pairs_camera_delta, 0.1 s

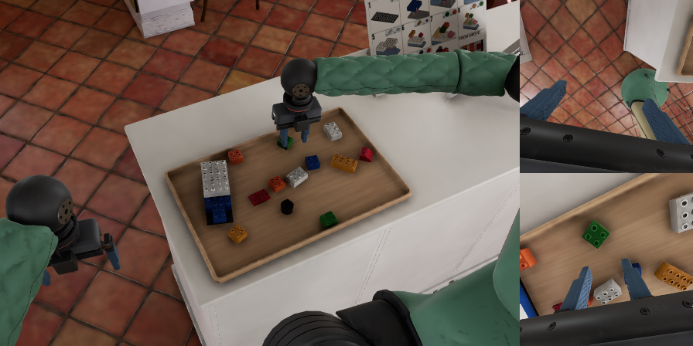R 88 -87 1270, -1 60 80, 96 -22 18, 43. L -316 172 872, -1 60 80, 97 -20 16, 110. Base. Camera 1033, 1 -60 -80

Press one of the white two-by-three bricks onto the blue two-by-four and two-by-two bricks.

R: position x=+45 y=-22 z=+23 rotation rx=+0.0 ry=-1.2 rz=-1.6 | L: position x=+0 y=+0 z=+0 rotation rx=-0.1 ry=+0.0 rz=+0.0 | base forward=+0 left=+0 turn_left=+0.0
